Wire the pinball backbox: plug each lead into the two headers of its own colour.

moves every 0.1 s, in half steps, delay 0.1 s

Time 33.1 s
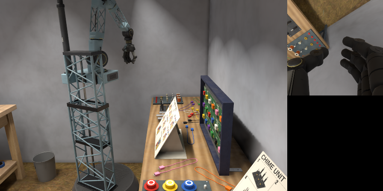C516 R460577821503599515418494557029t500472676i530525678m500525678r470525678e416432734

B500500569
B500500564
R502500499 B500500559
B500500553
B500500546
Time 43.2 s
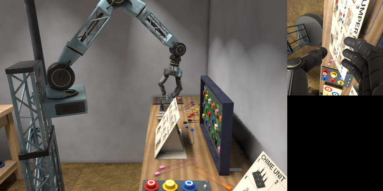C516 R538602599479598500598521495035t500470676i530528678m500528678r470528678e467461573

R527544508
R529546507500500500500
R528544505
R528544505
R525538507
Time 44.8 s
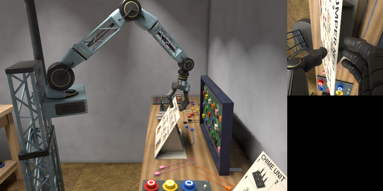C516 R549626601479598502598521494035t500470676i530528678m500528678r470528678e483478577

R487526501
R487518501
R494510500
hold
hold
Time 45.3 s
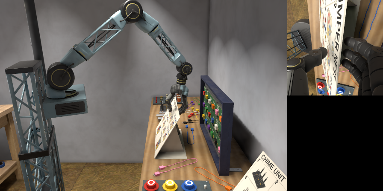C516 R547630601480598502598520494035t500470676i530528678m500528678r470528678e484479578

hold
Rt500504500i500497500m500497500r500497500
Rt500505500i500495500m500495500r500495500
Rt500505500
Rt500505500i500495500m500495500r500495500
Rt500505500i500495500m500495500r500495500
Rt500505500i500495500m500495500r500495500
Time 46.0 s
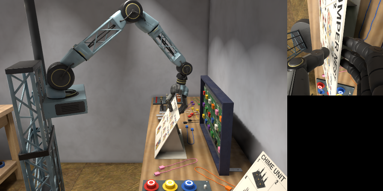C516 R547630601480598502598520494023t500476676i530522678m500522678r470522678e484479578

Rt500505500i500495500m500495500r500495500
Rt500505500i500495500m500495500r500495500
Rt500505500i500495500m500495500r500495500
Rt500505500i500495500m500495500r500495500
Rt500501500i500495500m500495500r500495500
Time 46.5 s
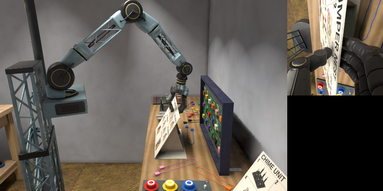C516 R547630601480598502598520494009t500482676i530515678m500515678r470515678e484479578

Rt500499500i500495500m500495500r500495500
Ri500495500m500495500r500495500
Ri500495500m500495500r500495500
Rt500508497i500498499m500498499r500498499
Rt500517493i500494497m500494497r500494497
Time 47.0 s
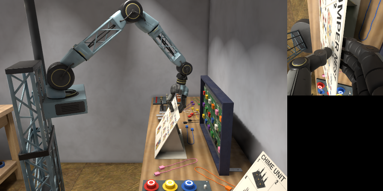C516 R547630601480598502598520494003t500482676i530508678m500508678r470508678e484479578

Rt500526487i500490494m500490494r500490494
Rt500525487i500488494m500488494r500489494
Rt500524488i500487494m500487494r500488494
hold
hold
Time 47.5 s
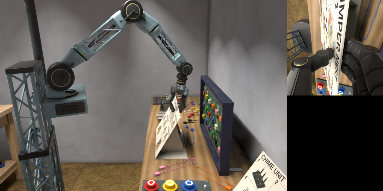C516 R547630601479598502598521494000t500487674i530508677m500508677r470507677e484479578

R496498500
R487494501
R472488501
R460482502
R451478503
R445474504
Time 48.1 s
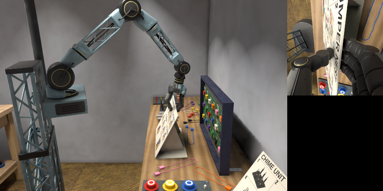C516 R541628602480598502598520494000t500487674i530508677m500507677r470507677e479474577

R441474505
R441476503
R442474503
R447470503
R458460503
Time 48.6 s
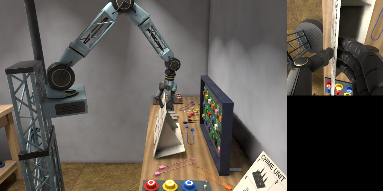C516 R527622603480598502598520494000t500487675i530507677m500507677r470507676e469464577

R470450502
R485436500
R495430498
R500432489
R501440476
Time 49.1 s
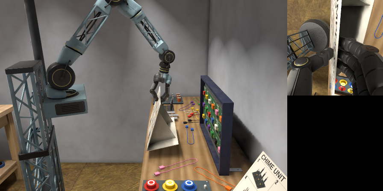C516 R521607603480598502598520494000t500487675i530507677m500507677r470507676e459455573

R499458451
R494478424
R493492407
R493496401
R492498399
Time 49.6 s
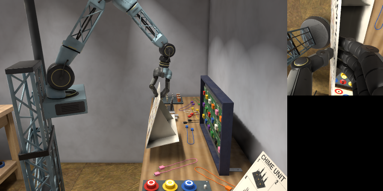C516 R520600587480598502598520494000t500487675i530507677m500507677r470507676e454450564

R492498399
R494498398
R495498400498500501500
R492498399
R492498399
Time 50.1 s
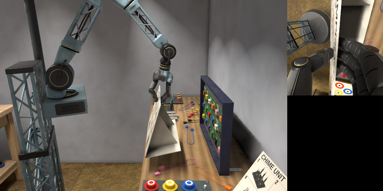C516 R518600561480598502598520494000t500487675i530507677m500507677r470507676e453448554

R494498398
R494498398
R494498398
R492498399
R493498401
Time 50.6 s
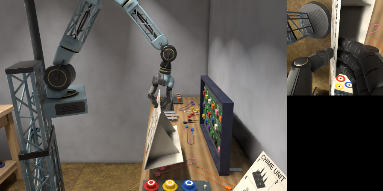C516 R516600535480598502598521494000t500487675i530507677m500507677r470507676e453447544

R493498401
R494498398
R492498399
R492498399
R493498401498502501500
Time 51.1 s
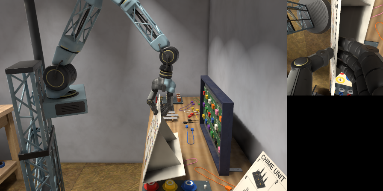C516 R514600509479598502598521494000t500487675i530507677m500507677r470507676e454448535

R494498398
R495498400
R492498399
R492498399
R492498399
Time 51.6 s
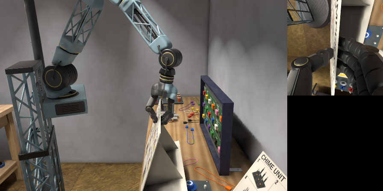C516 R512600484479598502597521493000t500487675i530507677m500507677r470507676e457451524

R495498400
R495498400
R493498401
R492496399
R492498399
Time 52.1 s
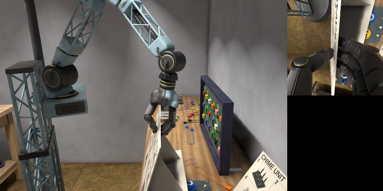C516 R511600458479598502597521493000t500487675i530507677m500507677r470507676e460456512

R494498398
R493500401
R493500405
R493506416
R497518441
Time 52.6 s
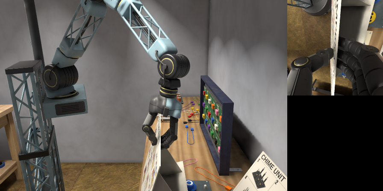C516 R509600433479598502597521493000t500487675i530507677m500507677r470507676e463463499

R499530466
R501534487
R500530496
R504524500
R511520500
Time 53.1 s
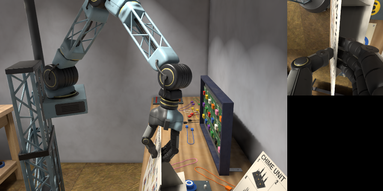C516 R508608426479598502597521493000t500487675i530507677m500507677r470507676e466468495

R523512499
R532508499
R539508499
R539508499
R525504498
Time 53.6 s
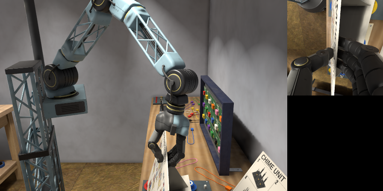C516 R516611425479598501597521493000t500487675i530507677m500507677r470507676e471473494

hold
hold
hold
hold
R517504499
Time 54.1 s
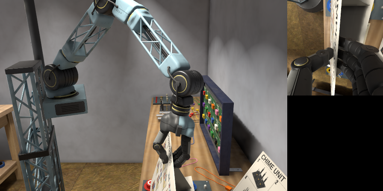C516 R518612425479598501597521493000t500487675i530507677m500507677r470507676e471474493

R532508498
R542512497
R540512498
R537512500
R534514499
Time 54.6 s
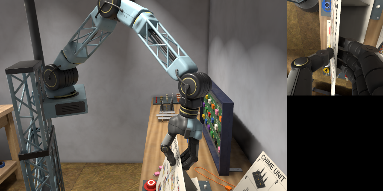C516 R526614424479598501597521493000t500487675i530507677m500507677r470507676e476480492

R532514499
R526514500
R520514500
R514512498
R508508499
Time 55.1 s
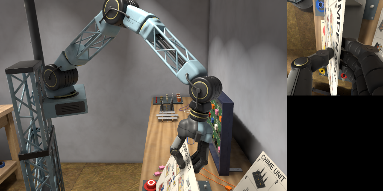C516 R533617424479598501597521493000t500487674i530507677m500507677r470508677e480485491

R504506498
hold
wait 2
R500498500
hold
hold
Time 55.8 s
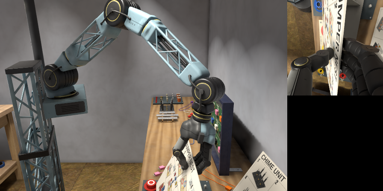C516 R535618424479598501597521493000t500487674i530507677m500507677r470508677e481486491

hold
R500498500
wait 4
R498500501t500512495i500494497m500493497r500493497
Rt500499500i500499500m500499500r500499500
Ri500501500m500501500r500501500
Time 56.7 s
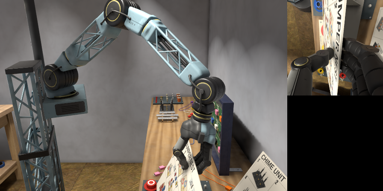C516 R535618424479598501597521493000t500487675i530508677m500508677r470508677e480486491

hold
R500500500t500500499i500501499m500501499r500501499
Rt500499499
Rt500495500i500505500m500505500r500505500
Rt500489501i500513501m500513501r500512501
Rt500486502i500516501m500516501r500516501
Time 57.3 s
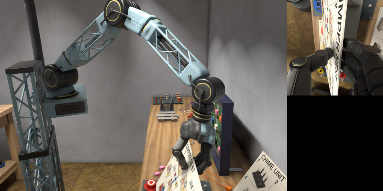C516 R535618424479598501597521493006t500483674i530512677m500512677r470512677e480486491

Rt500486501i500514500m500514500r500515500
Rt500492500i500509500m500508500r500510500
Ri500504500r500504500
Rt500499500
hold
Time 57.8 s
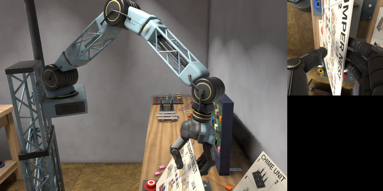C516 R535618424479598501597521493036t500469676i530528678m500528678r470529678e480486491

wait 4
R500496500
R504490500
R506478500
R508464499
R498448501
R484432503
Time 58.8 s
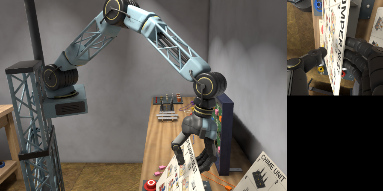C516 R536611424479598501598521493036t500469676i530528678m500528678r470529678e479483492

R471422504
R467416503
R468426502
R477442501
R486466502
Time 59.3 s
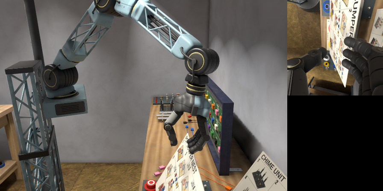C516 R529593424480598501598520493036t500469676i530528678m500528678r470529678e470471496

R494486500
hold
R500500500
hold
Rt500497501i500505502m500503501r500505502
Rt500483506i500523505m500518505r500523505
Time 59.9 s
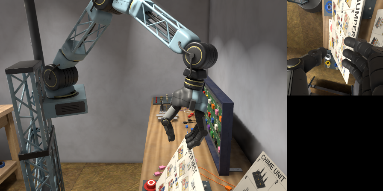C516 R528591425479598501597521493036t500469676i530528678m500528678r470529678e469470497

Rt500460506i500554501m500540505r500554501
Rt500446500i500581484m500551500r500580484
Ri500572476m500545495r500571476
hold
Rt500484495i500518487r500519487
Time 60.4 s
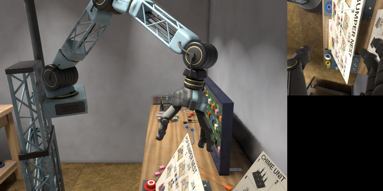C516 R528591425479598501597521493142t500418679i530613666m500583680r470613666e469470497

Rt500491497i500507494r500508494
Rt500494498
R502502504500498500500t500501499m500497500
R504504514499496498500t500507500m500493500
R508512534497488499500t500510500m500490500
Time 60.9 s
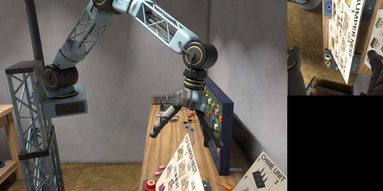C516 R528591425479598501598521493152t500409676i530625657m500588678r470623658e469470497

R515522561497476497500t500511500m500490500
R523532586497468497500t500510500m500490500
R528536601494462496500t500508500m500489500
R525540607494460496500t500506499m500489499
R526540608496458495500t500506499m500489499
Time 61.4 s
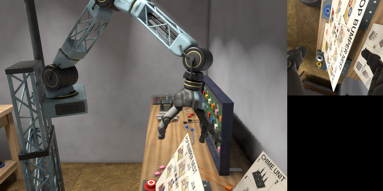C516 R533598443482598493597519517124t500424677i530625657m500571678r470623658e469465508

R526540608496458495500t500506499m500489500
R527540606495458493500t500507499m500489500
R526540608497458493500t500508500m500489500
R525540607497458493500t500509500m500489500
R525542607498458494500t500509500m500489498
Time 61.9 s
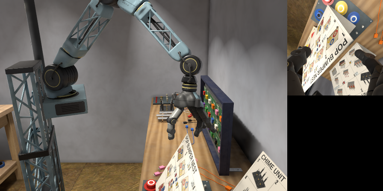C516 R540609470492598484585515551099t500433676i530625657m500555678r470623658e470462520

R527542606498458494500t500509500m500488493
R528540608499460492500t500509500m500488488
R526540608501460491500t500510500m500489485
R525540607501458491500t500509500m500490489
R527542606500458494500t500510497m500490494
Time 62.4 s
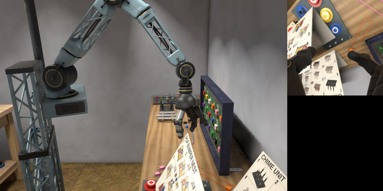C516 R548619498504598482562512578067t500445676i530625657m500536664r470623658e474463531

R527542606500458494500t500510491m500491498
R528540608501458493500t500511486m500494499
R525540607503458492500t500511485
R526542604503458492500t500510489
R527542606503460492500t500509494m500499500
